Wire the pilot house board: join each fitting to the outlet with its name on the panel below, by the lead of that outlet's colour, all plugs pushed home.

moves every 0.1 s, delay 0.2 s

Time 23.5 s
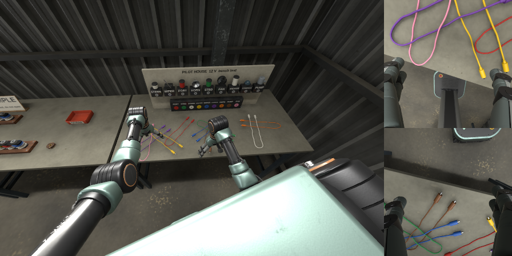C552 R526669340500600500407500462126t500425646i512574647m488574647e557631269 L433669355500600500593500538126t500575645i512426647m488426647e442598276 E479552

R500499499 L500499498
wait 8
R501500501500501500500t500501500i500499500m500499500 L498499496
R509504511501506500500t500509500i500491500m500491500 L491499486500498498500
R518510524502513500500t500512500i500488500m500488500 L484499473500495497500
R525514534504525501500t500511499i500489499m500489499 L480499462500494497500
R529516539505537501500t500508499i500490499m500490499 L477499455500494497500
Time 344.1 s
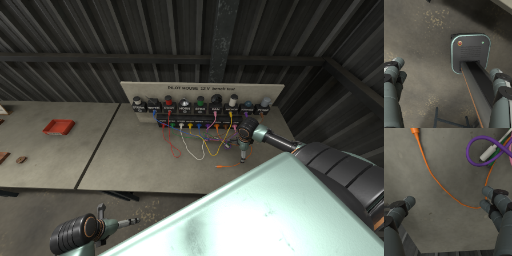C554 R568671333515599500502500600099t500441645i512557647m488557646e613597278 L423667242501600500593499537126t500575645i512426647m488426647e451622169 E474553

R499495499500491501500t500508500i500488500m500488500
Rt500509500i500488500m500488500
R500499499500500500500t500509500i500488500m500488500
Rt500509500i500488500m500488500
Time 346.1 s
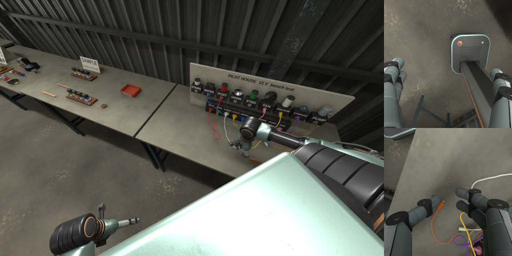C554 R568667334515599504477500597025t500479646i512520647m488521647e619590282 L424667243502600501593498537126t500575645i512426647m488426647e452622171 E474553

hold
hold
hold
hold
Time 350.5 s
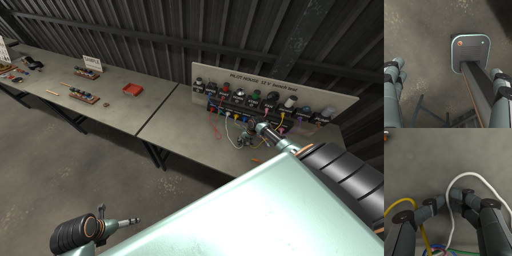C554 R586696360501600500406500533006t500487646i512510647m488509647e599609287 L423667242501600500593499537126t500575645i512426647m488426647e451622170 E474553

Ri500495500m500494500
Rt500507499i500494499m500494499
Rt500508499
Rt500506498i500497499
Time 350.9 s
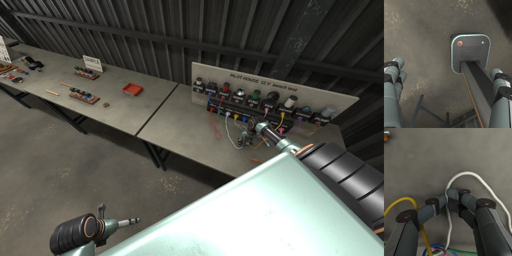C554 R586696360501600500406501533000t500489647i512506647m488506648e599609287 L423667243501600500593499537126t500575645i512426647m488426647e451622170 E474553

Rt500509496i500495498m500493497
Ri500495498
R498500499
R498492499i500495498
R496483499500502501500
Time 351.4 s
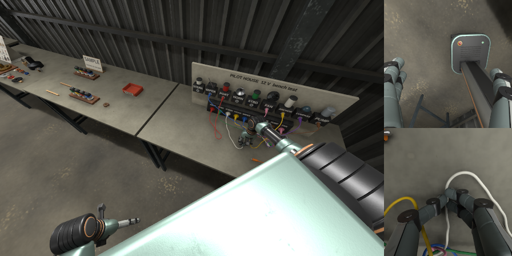C554 R586696360501600500406501533000t500491647i512503647m488505648e599609287 L423667242501600500593499537126t500575645i512426647m488426647e451622170 E474553

R486478498500508500500
R476481496500513500500
R480488497500510500500
hold
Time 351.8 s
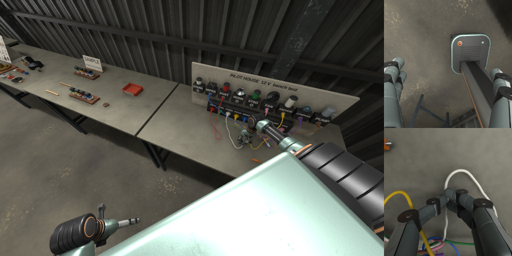C554 R582689360500600500409500540000t500491647i512502647m488505648e602606286 L423667242501600500593499537126t500575645i512426647m488426647e451622169 E474553

R498499499
hold
hold
hold
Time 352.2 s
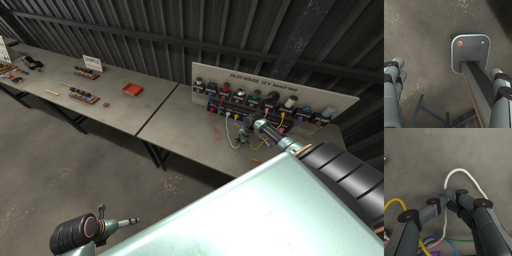C554 R579688359500600500411500546000t500491647i512502647m488505648e602607286 L423667242501600500593499537126t500575645i512426647m488426647e451622169 E474553

hold
hold
hold
hold
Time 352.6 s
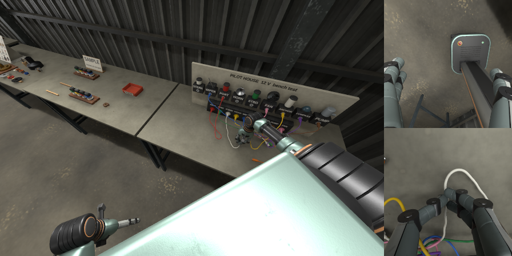C554 R579688359500600500411500546000t500491647i512502647m488504648e601607286 L423667242501600500593499537126t500575645i512426647m488426647e451622169 E474553

hold
hold
hold
R491499499500504500500
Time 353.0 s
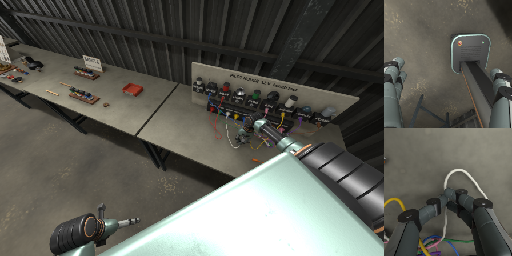C554 R579688359500600500411500546000t500491647i512502647m488504648e601607286 L423667242501600500593499537126t500575645i512426647m488426647e451622169 E474553

R481499498500508500500
R475498497500512500500
R473498496500516500500
R474498496500517500500
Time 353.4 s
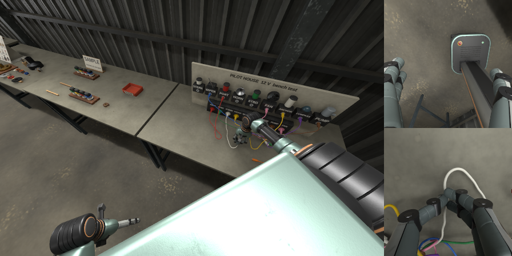C554 R574688359500600500415500552000t500491647i512502647m488504648e599609286 L423667242501600500593499537126t500575645i512426647m488426647e451622169 E474553

R476499497500517500500
R478499497500516500500
R479499498500516500500
R479499498500517500500
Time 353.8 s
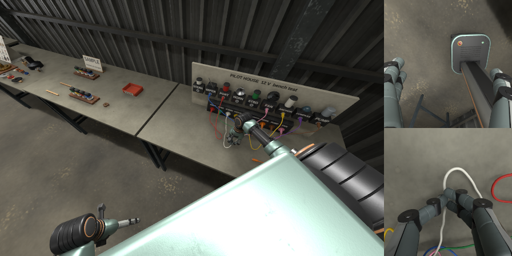C554 R563688358500600500430500572000t500491647i512502647m488504648e593614285 L423667242501600500593499537126t500575645i512426647m488426647e451622169 E474553

R481499498500517500500
R481499499500517500500
R481499500500517500500
R481499500500517500500
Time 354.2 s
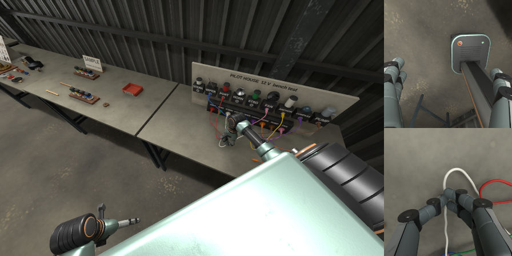C554 R555688357500600500450500587000t500491647i512502647m488504648e586619285 L423667242501600500593499537126t500575645i512426647m488426647e451622169 E474553

R482499500500516500500
R483499500500516500500
R483499501501517500500
R483499501501517500500
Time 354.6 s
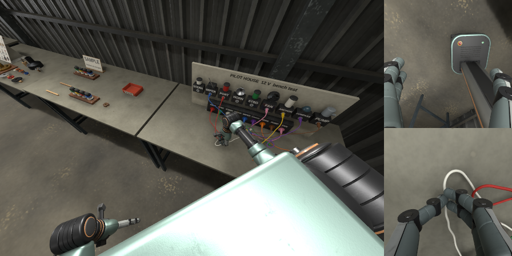C554 R547688357500600499473501596000t500491647i512502647m488504648e579622285 L423667242501600500593499537126t500575645i512426647m488426647e451622169 E474553

R483499501500517500500
R483499502500516500500
R483499502500516500500
R483499502500517500500
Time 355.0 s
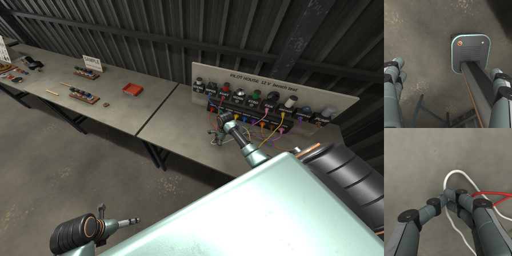C554 R540688359500600500498500600000t500491647i512502647m488504648e572624286 L423667242501600500593499537126t500575645i512426647m488426647e451622169 E474553

R482498502500517500500
R481499502500517500500
R482499503500516500500
R482499503500516500500
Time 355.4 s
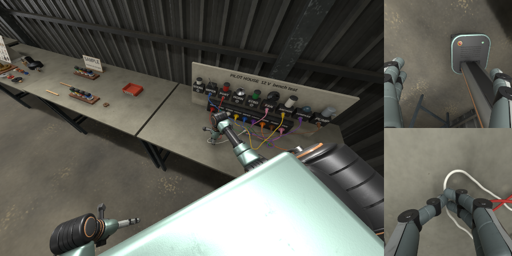C554 R532688360500600500523500597000t500491647i512502647m488504648e565626287 L423667242501600500593499537126t500575645i512426647m488426647e451622169 E474553

R480499503501517500500
R480499502501517500500
R479499502500516500500
R477500503500516500500
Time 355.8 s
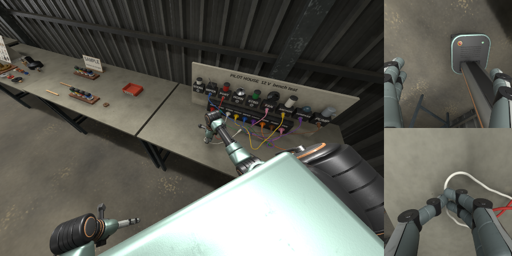C554 R524688361500600500547500589000t500491647i512502647m488504648e557626288 L423667242501600500593499537126t500575645i512426647m488426647e451622169 E474553

R474502504500516500500
R474506504500515500500
R474509504500512500500
R478510503501507500500
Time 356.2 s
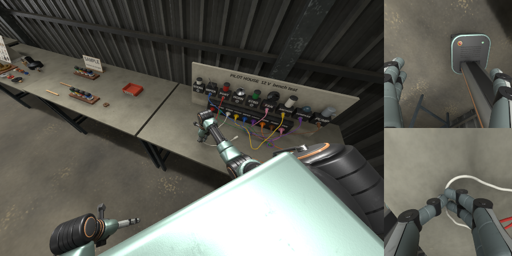C554 R514689363500600500566500575000t500492647i512503647m488504648e547626290 L423667242501600500593499537126t500575645i512426647m488426647e451622169 E474553

R485510502
R493506500
hold
hold
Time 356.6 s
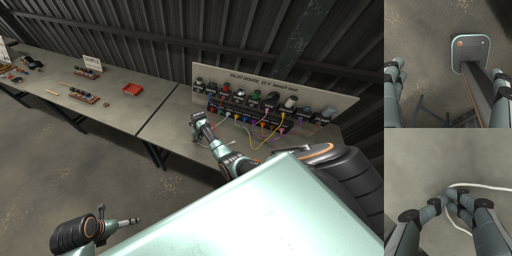C554 R506693365501600500573499568000t500492646i512505648m488504648e539624293 L423667242501600500593499537126t500575645i512426647m488426647e451622169 E474553

hold
hold
Rt500499499i500500498m500500499
Rt500488500i500512499m500513499
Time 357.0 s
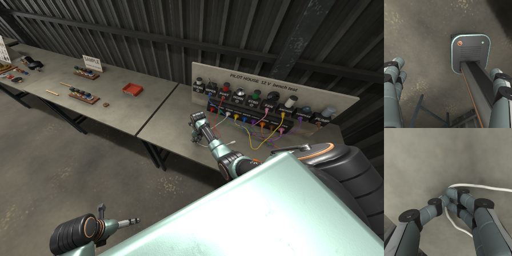C554 R505693365501600501573499568000t500494646i512505648m488504648e538624293 L423667242501600500593499537126t500575645i512426647m488426647e451622169 E474553

Rt500480500i500519499m500521499
Rt500482500i500518499
Rm500512500
hold
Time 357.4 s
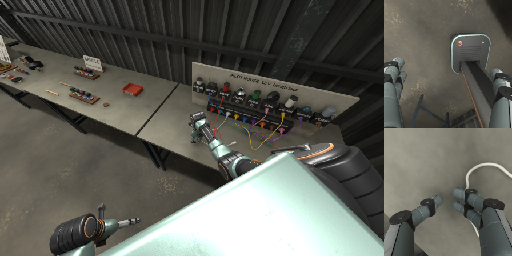C554 R505693364500600500573500569022t500480646i512518647m488518647e539624293 L423667242501600500593499537126t500575645i512426647m488426647e451622169 E474553

Ri500502500
R503500501
R514500510
R525497518
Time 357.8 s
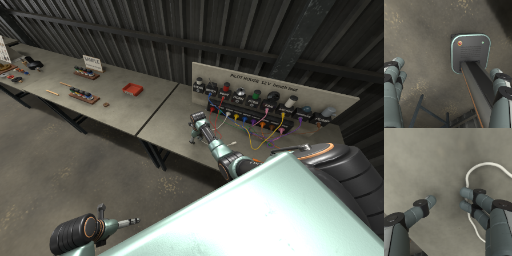C554 R505694365500600500573500569036t500473645i512526646m488526647e539624293 L423667242501600500593499537126t500575645i512426647m488426647e451622169 E474553

R520489515
R509481506
R501476500
R500475498
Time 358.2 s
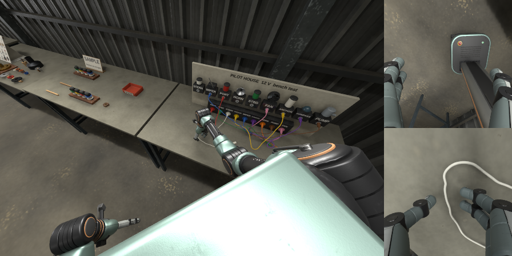C554 R512691370500600500573500569036t500473645i512526646m488526647e543622297 L423667242501600500593499537126t500575645i512426647m488426647e451622169 E474553

R500475499
R500477499
R500485500
hold
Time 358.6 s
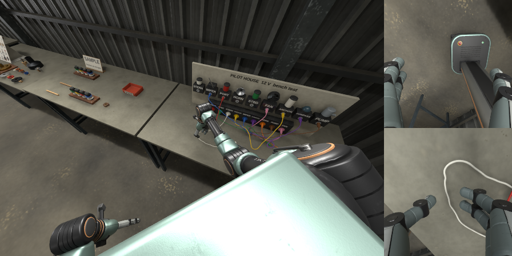C554 R513681370500600501573499569036t500473645i512526646m488526647e545623297 L423667242501600500593499537126t500575645i512426647m488426647e452622169 E474553

R501499499
hold
hold
R500499499t500493502i500507502m500507502
Rt500477505i500522504m500523504
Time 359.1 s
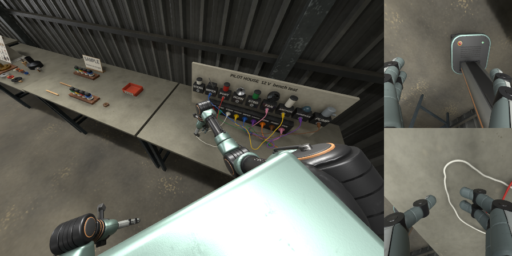C554 R513679370500600500573500569036t500473645i512526646m488526647e545623297 L423667242501600500593499537126t500575645i512426647m488426647e451622169 E474553

Rt500466503i500537502m500536502
Rt500464498i500537498m500535498
Ri500527496m500527496
Rt500485496
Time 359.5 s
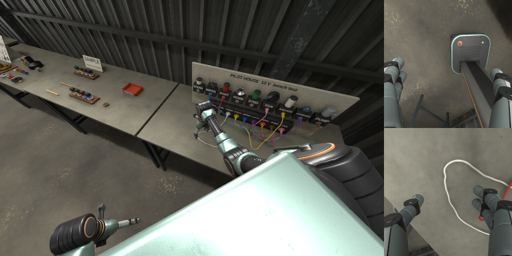C554 R513679370500600500573500569092t500446650i512554651m488554651e545623297 L423667242501600500593499537126t500575645i512426647m488426647e451622169 E474553

Rm500507498
hold
hold
R511491498499498500500t500505500i500496500m500496500
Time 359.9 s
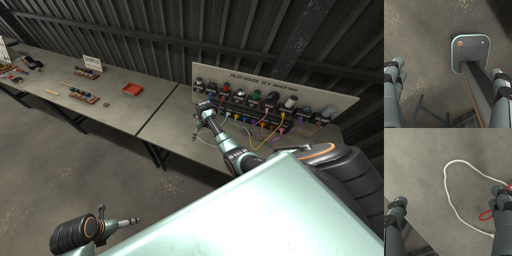C554 R513679370500600500573500569126t500426646i512574647m488574647e545623297 L423667242501600500593499537126t500575645i512426647m488426647e451622169 E474553

R524483496499493500500t500513500i500488500m500488500
R539482494499485499500t500512500m500489500
R549486492498478498500t500509499i500490499m500490499
R556487492498471497500t500507500i500490500m500490500
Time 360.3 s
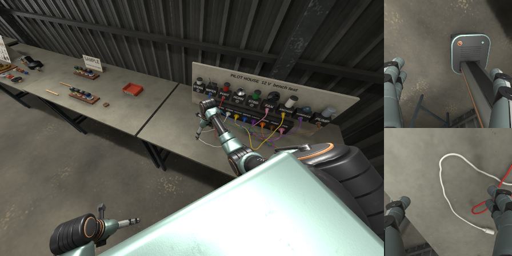C554 R519674369500600500567500574114t500434646i512565647m488565647e549623297 L423667242501600500593499537126t500575645i512426647m488426647e452622169 E474553

R558488492498466496500t500505500i500489500m500489500
R556490492498465496500t500505500i500488500m500488500
R555490492498465496500t500506500i500489499m500489499
R557491491499465495500t500507500i500489493m500489493
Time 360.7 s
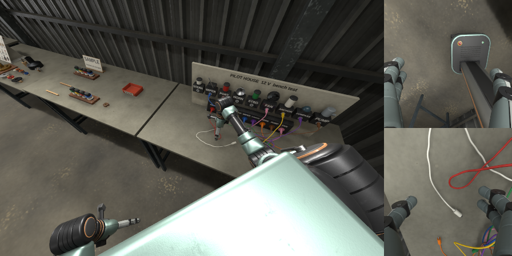C554 R543669367506600499529500596093t500443646i512552647m488552647e569621296 L423667242501600500593499537126t500575645i512426647m488426647e451622169 E474553

R554495491500468496500t500508500i500488488m500488488
R545509492500473497500t500509498i500488486m500488486
R531523494501479498500t500509494i500489490m500489490
R515528496501488498500t500509491i500490495m500490495
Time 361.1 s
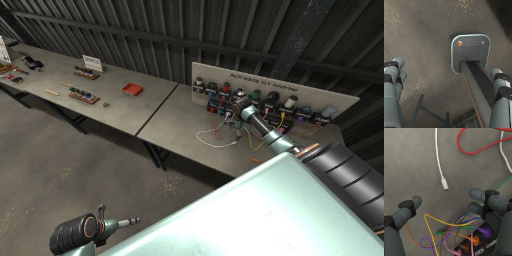C554 R567667364512599502480500598068t500452646i512536638m488536638e593611292 L423667242501600500593499537126t500575645i512426647m488426647e451622169 E474553

R504525498t500511488i500490499m500490499
R498515499t500511490i500495500m500495500
R498505499500500500500t500509493i500496500m500496500
Rt500506497
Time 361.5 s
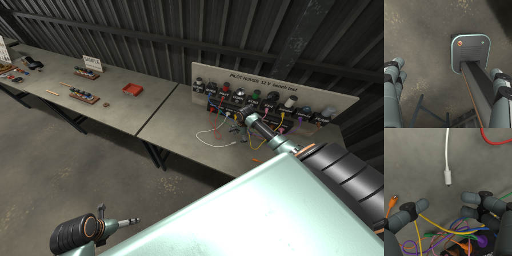C554 R572678363514599505466500594041t500466634i512524631m488524631e596611288 L423667242501600500593499537126t500575645i512426647m488426647e451622169 E474553

Rt500505499
Rt500505500
Rt500505499i500499499m500499499
Rt500503500i500499500m500499500
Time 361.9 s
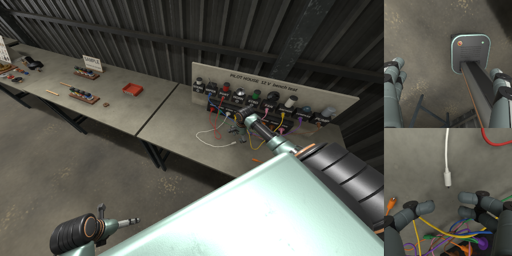C554 R572679363513599505466500594030t500474629i512521631m488521631e595611288 L423667242501600500593499537126t500575645i512426647m488426647e451622169 E474553

Rt500503499i500497499m500497499
R500499499t500501500i500501500m500500501
Ri500501500m500501500
Rt500499501
Rm500501500
R500500499
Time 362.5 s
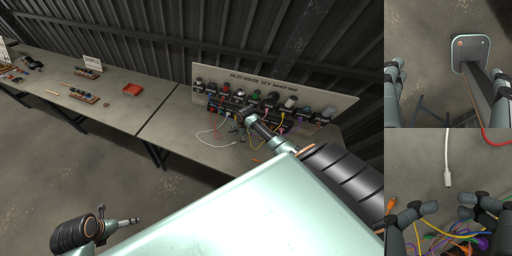C554 R572679363513599505466500594026t500478629i512521630m488521630e595611288 L423667242501600500593499537126t500575645i512426647m488426647e451622169 E474553

R498510499500499501500
R496522498
R494532497499498502500
R494536498499497503500
R496532498
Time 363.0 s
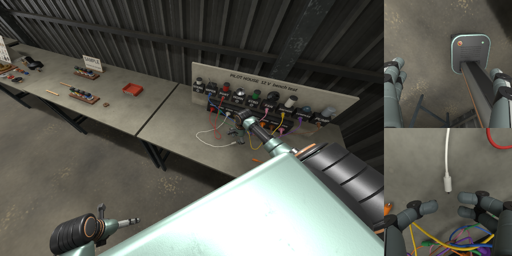C554 R571686363512599504465500594026t500478630i512521630m488521630e593614287 L423667242501600500593499537126t500575645i512426647m488426647e451622169 E474553

R498525498
R500514499
R501507499t500505500i500496500m500496500
R500502499m500495500
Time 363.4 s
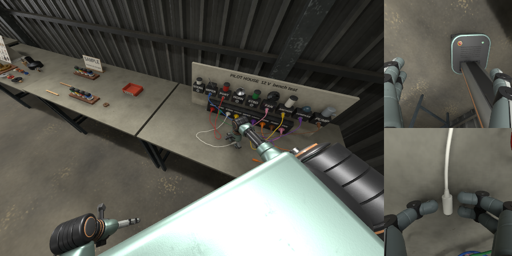C554 R570699362510599503463501593026t500478630i512521630m488521630e585618287 L423667242501600500593499537126t500575645i512426647m488426647e451622169 E474553

Rt500505500i500495500m500495500
Rt500503500i500495500m500495500
Rt500503500i500495500m500495500
Rt500503500i500495500m500495500
